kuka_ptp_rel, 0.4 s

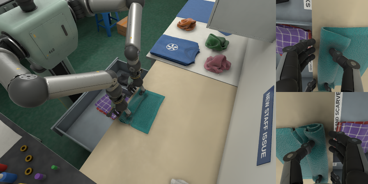R joints 101 14 -122 97 -58 4 -8, 521 -57 807, 5 2 -100, -100 1 -5, 35, tips 0 -27 145, 23 25 147, 0 25 147, -23 25 147. L joints 100 24 -121 100 -61 3 -15, 516 118 809, 3 -2 -100, 100 0 3, 34, tips 0 27 145, 23 -25 147, 0 -25 147, -23 -25 147. Torso joints 692. Base. Camera 832 -357 1592, -32 49 -81, 87 49 -4

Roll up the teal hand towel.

R: PTP_REL {A1 0.12, A2 0.49, A3 0.37, A4 2.00, A5 -0.37, A6 -0.60, A7 1.28}
R: GRIP(35.3)
L: PTP_REL {A1 0.44, A2 0.55, A3 -0.12, A4 2.25, A5 0.03, A6 -0.71, A7 1.41}
L: GRIP(32.4)
SET_torso({t1 -0.9})
